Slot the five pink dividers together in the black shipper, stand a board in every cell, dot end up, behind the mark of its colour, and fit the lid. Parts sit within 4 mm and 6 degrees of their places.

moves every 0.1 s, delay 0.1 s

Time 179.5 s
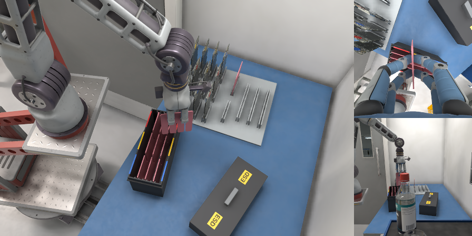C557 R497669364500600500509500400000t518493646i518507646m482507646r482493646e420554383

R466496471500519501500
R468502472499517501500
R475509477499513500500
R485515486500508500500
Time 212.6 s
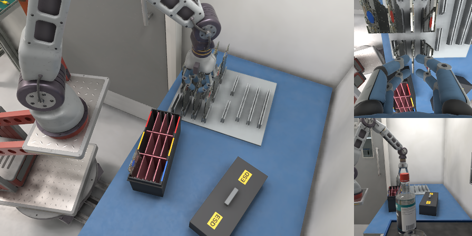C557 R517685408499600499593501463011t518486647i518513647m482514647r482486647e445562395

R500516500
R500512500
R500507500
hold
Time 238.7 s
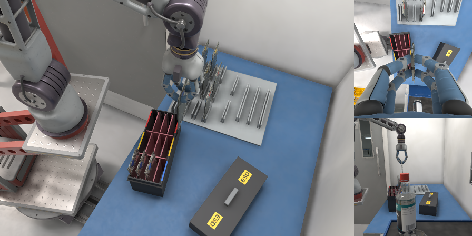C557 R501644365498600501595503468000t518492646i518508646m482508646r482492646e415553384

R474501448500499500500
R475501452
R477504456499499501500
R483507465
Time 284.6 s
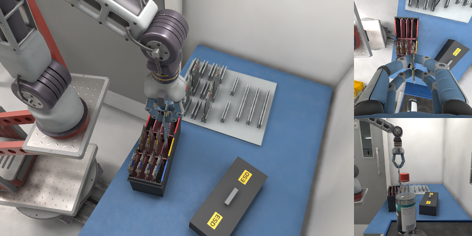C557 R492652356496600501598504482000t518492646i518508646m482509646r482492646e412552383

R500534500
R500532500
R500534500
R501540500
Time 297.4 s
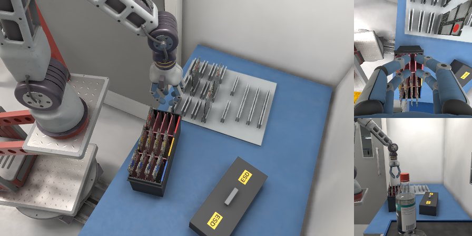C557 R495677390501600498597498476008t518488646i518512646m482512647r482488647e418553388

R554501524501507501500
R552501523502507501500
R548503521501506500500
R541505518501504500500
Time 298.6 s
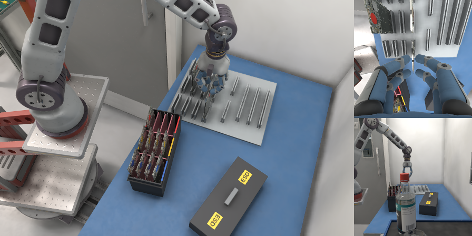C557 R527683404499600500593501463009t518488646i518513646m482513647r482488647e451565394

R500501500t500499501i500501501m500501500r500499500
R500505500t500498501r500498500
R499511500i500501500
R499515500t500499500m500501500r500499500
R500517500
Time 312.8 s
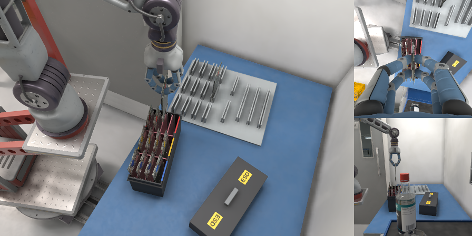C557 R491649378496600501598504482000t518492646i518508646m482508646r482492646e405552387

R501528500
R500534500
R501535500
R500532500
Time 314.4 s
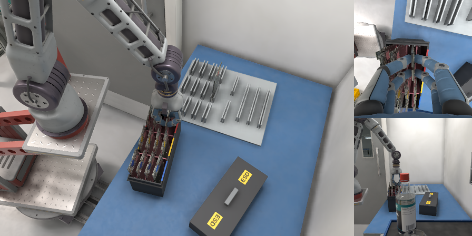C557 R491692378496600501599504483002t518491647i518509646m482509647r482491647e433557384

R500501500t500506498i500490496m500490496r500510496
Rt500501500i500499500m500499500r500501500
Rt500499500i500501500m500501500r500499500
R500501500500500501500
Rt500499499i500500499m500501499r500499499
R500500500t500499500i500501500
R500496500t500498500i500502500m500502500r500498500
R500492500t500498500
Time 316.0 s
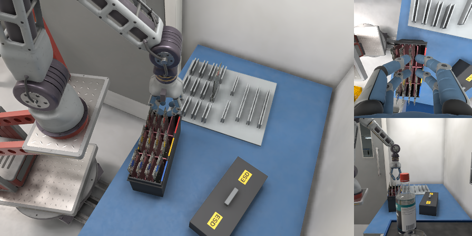C557 R491678381496600501598504483009t518487646i518513646m482512646r482488646e422554386

R534493537500504500500
R538499539500505499500
R539502541500506499500
R539502541500506498500
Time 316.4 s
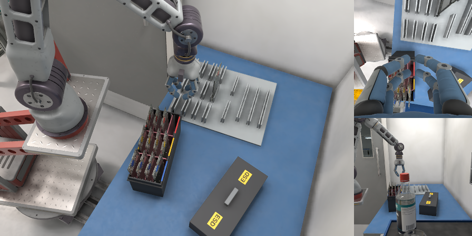C557 R505676395496600500597504477009t518487646i518513646m482512646r482488646e430556389

R539502541500506498500
R539502541500506499500
R540502541500506499500
R539502540500505499500
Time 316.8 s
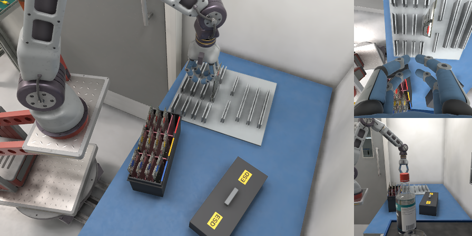C557 R521677412498600500595502469009t518487646i518513646m482513646r482488646e443561396

R535504536501504498500
R529507532501504499500
R521510522
R513512514500501499500
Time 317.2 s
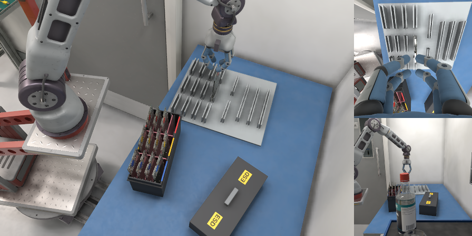C557 R535679426499600500593501463009t518487646i518513646m482513646r482488646e455568403

R506510505
R502506502
R500504500
R499502500
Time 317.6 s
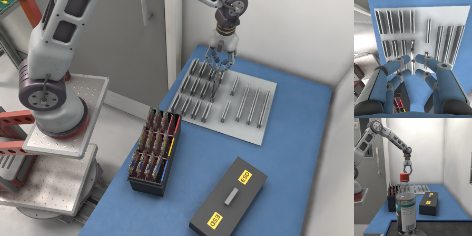C557 R537682429500600500593500463009t518487646i518513646m482513646r482488646e459571405

hold
hold
hold
R500505500t500499500i500501500m500501500r500498500
R500511500
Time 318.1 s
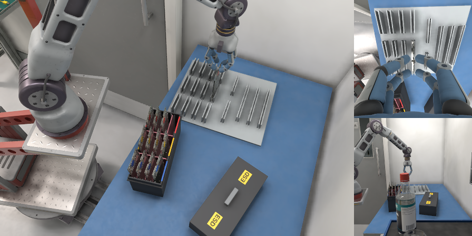C557 R537683429500600500593500463009t518487646i518513646m482513646r482488646e459571405

R500516500
R501516500m500501500
R500515500
R500513500
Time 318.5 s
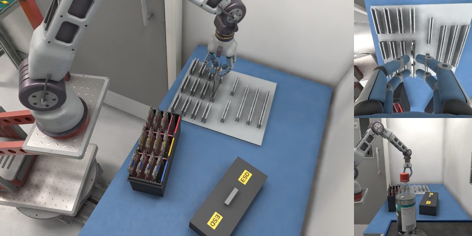C557 R537689429500600500593500463011t518486646i518514646m482514647r482486646e461573406

hold
hold
hold
R500500500
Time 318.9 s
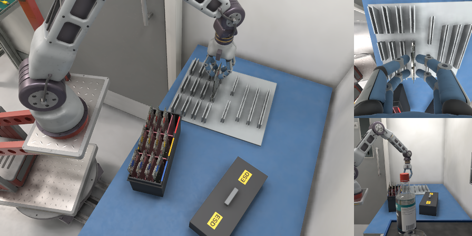C557 R537691429500600500593500463011t518486646i518514646m482514647r482486646e463574406

hold
Rt500503500i500497500m500497500r500502500
R500501500t500504500i500496500m500495500r500504500
Rt500504500
Rt500504500i500496500m500495500r500504500
Rt500504500i500496500m500495500r500504500
Rt500499500i500498500m500499500r500504500
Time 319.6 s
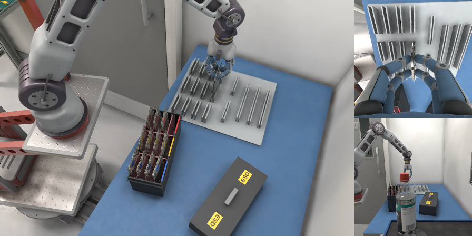C557 R537691429500600500593500463003t518491647i518510647m482510647r482490646e463574406

R500496500t500502499i500496499m500495498r500503499
R500490500t500508496i500489495m500488494r500510495
R500480500t500514494i500482491m500481490r500517491
R500472500t500514493i500481490m500480489r500519490
R498465497r500518491
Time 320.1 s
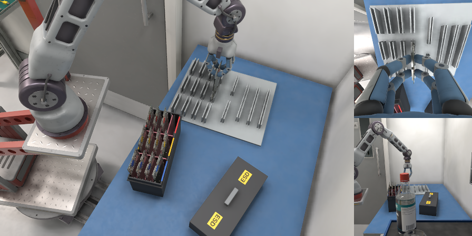C557 R537688429500600500593500463001t518491646i518508646m482508646r482491646e461573406

R493459492m500481490
R487457483500499501500
R480460474500497501500m500481491
R474467466500496501500
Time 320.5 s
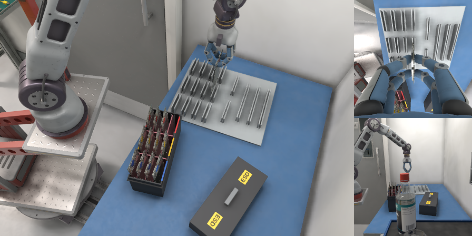C557 R535672425500600500593500463000t518492646i518508646m482508646r482491646e453567402

R470473462500495501500
R469477460500495501500
R468479459500494501500
R468480459500494501500
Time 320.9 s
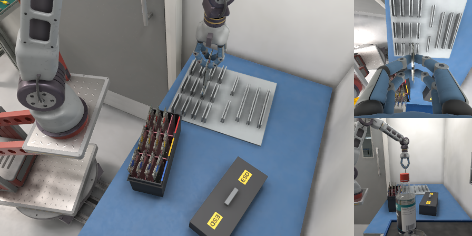C557 R523660411499600500595501470000t518492646i518508646m482508646r482491646e438559394

R468481458500494501500
R468481458500495501500
R468481459500495501500
R470484461500496501500
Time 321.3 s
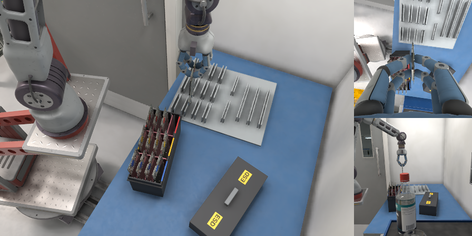C557 R510652394498600501597502477000t518492646i518508646m482508646r482491646e423554389

R473487464500497501500
R478494472499497501500
R485501481
R492506489
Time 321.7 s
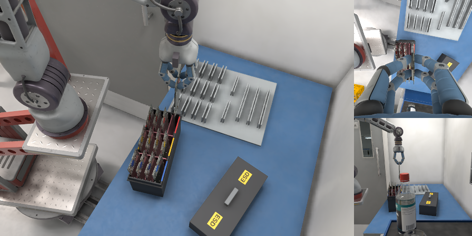C557 R499647380497600502598503482000t518492646i518508646m482508646r482491646e411552386

R497506495500500500500
R499504499
R500502500
R500501500
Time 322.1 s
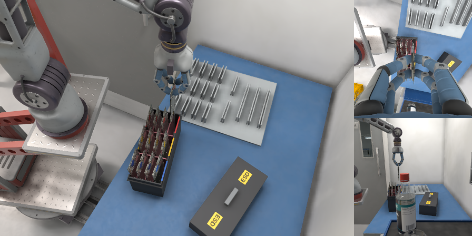C557 R497649377497600501599503483000t518492646i518508646m482508646r482491646e410552386

hold
hold
hold
R501508500
R501517500
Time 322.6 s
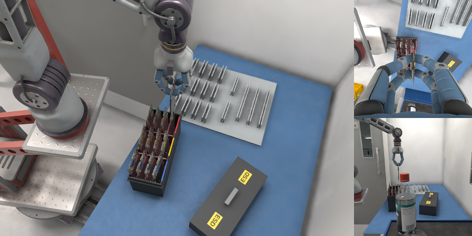C557 R497649377497600501599503483000t518492646i518508646m482508646r482491646e410552386

R501528500499499500500
R501534500
R501535500
R500532500
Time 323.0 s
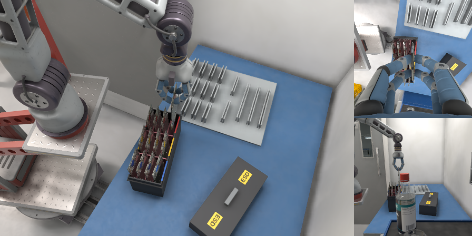C557 R497661377497600500599503484000t518492646i518508646m482508646r482491646e415553386

R500534500
R500540500
R500545500
R500545500
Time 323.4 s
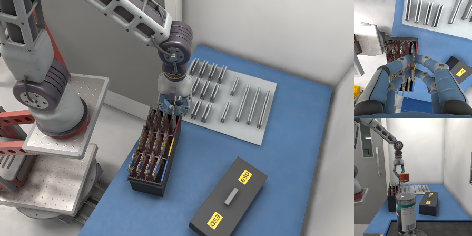C557 R497676377497600500599503484000t518492646i518508646m482508646r482491646e423554385

R500538500
R500529500
R500519500
R501511500
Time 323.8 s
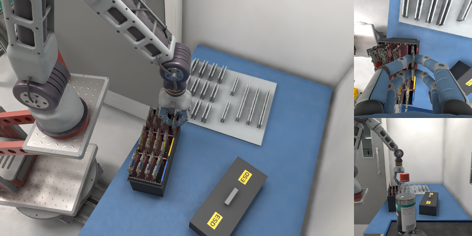C557 R497691377497600501599503484000t518492646i518508646m482508646r482491646e434557384

R500504500
R500501500
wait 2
Rt500506497i500490495m500490496r500509496
Rt500501500i500499500m500499500r500501500
R500501500500500501500t500499500i500501500m500501500r500499500
hold
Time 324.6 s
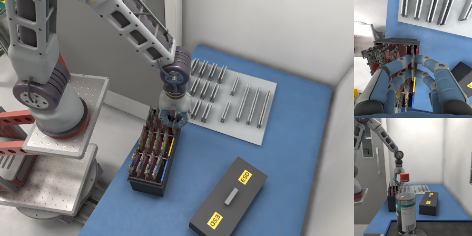C557 R497692377497600501599503484001t518491646i518509646m482508647r482491646e437558383

Rt500499500i500501500m500501500r500499500
R500499500
R500496500t500498500i500501500m500501500r500498500
R500492500t500498499m500501499
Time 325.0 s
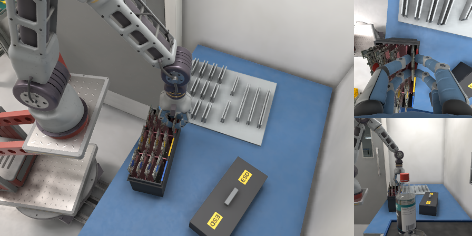C557 R497692377496600501599504484005t518490646i518511647m482510647r482489646e437558383

R496489501t500499499r500499499
R493487502i500501500m500502500r500500499
R494484502t500499501r500500501
R498482500i500501500r500499501
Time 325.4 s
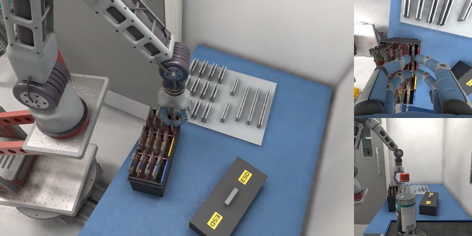C557 R496688377496600501599504484007t518488645i518511647m482511646r482488646e433557384

R504480494501501500500i500501500
R510481486501502500500m500501500
R519490474500504500500
R527500465499507500500
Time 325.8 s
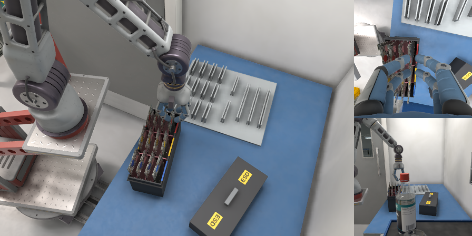C557 R497681375497600501598504483009t518487647i518512647m482512646r482487647e428555384

R533509457499510500500
R534511454499512500500
R535513453499513499500
R535513453499513499500
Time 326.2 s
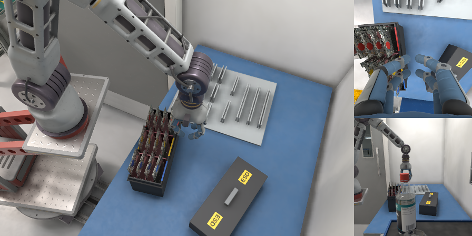C557 R509683359496600501595504470009t518487647i518512647m482513646r482487647e440560377

R536513453499514499500
R536513453499514499500
R535513453499513498500
R534513454499512498500
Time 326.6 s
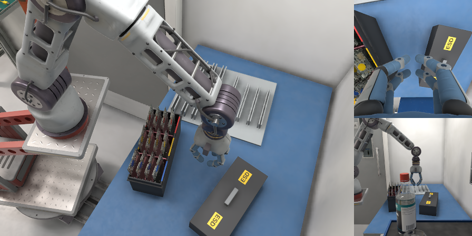C557 R524688340497600501588503453009t518487647i518512647m482513646r482487647e454569367

R532514458499511499500
R528515464499509499500
R520516474499506499500
R511515484
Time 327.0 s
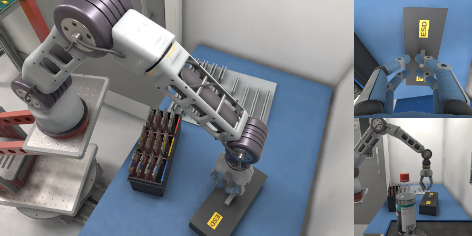C557 R537694322499600501580501440009t518487647i518512647m482513646r482487647e465580356

R505512493500501500500
R502507498
R501503500
R500502500
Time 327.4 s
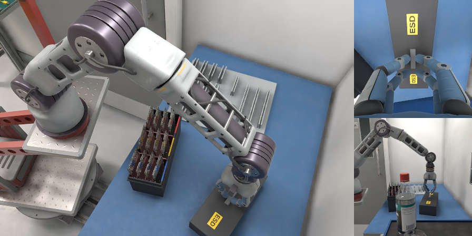C557 R540699318499600501578501437009t518487647i518512647m482513646r482487647e469584353

hold
hold
hold
R500506501t500496500i500504500m500503500r500497500
R500512501t500493500i500507500m500507500r500493500
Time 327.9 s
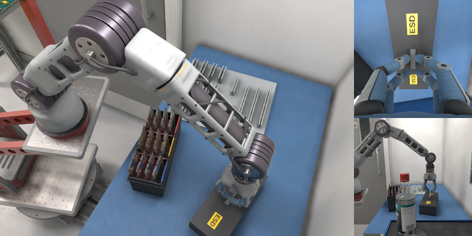C557 R540699318499600500578501438009t518487647i518512647m482513646r482487647e469584353

R500517501t500492500i500508500m500508500r500492500
R500516500
R500516500
R500514500
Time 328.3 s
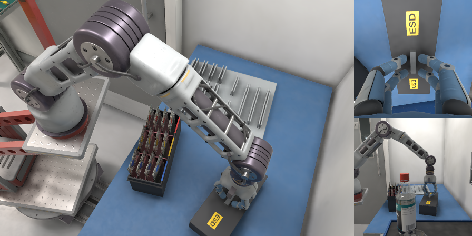C557 R540705318499600500578501438024t518480647i518520647m482520646r482480647e471587352

R500509500
hold
hold
hold
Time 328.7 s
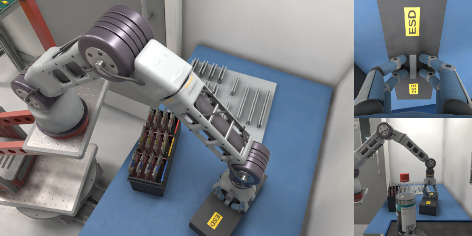C557 R540709318499600500578501438026t518479647i518521647m482521646r482479647e472588352

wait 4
Rt500504500i500496500m500497500r500504500
R501501500t500505500i500495500m500495500r500505500
Rt500505500i500495500r500505500
R500501500t500505500i500495500m500495500r500505500
Rt500505500i500495500m500495500r500505500
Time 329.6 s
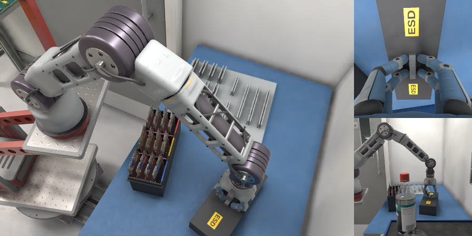C557 R540709318499600500578501438016t518484647i518516647m482517647r482483647e472589352

Rt500505500i500495500m500495500r500505500
Rt500501500i500495500m500495500r500505500
Rt500506498i500492497m500493497r500508497
Rt500517492i500476488m500477488r500524488
Rt500528484i500463476m500463476r500537476
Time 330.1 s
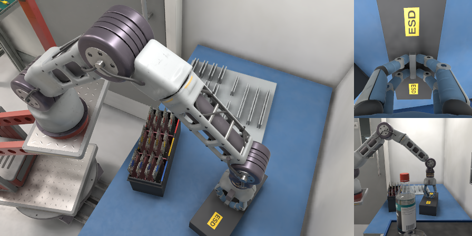C557 R540709318499600500578501438010t518487647i518513647m482513647r482487647e472588352

Rt500530481i500459471m500460472r500541471
R500496500i500460472m500461473r500540472
R500488500
R499474500t500528483r500539473
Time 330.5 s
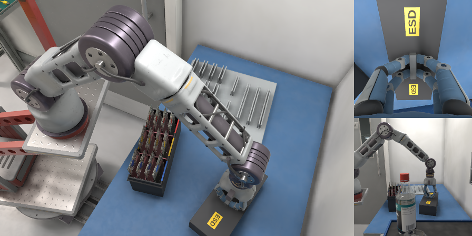C557 R540708318499600501578501438007t518489646i518512646m482512646r482489646e472588352

R497462502
R493451505
R488445509500497500500
R481444513500494500500
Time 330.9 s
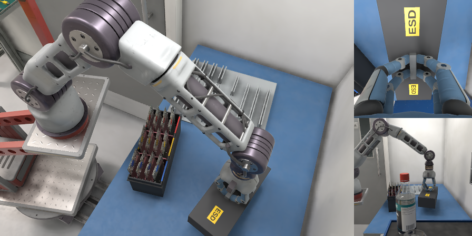C557 R538692320499600500578501438007t518489646i518512646m482512646r482489646e467582355

R474448518500492500500
R467455523500491500500
R462462527500490500500
R457470530500490501500
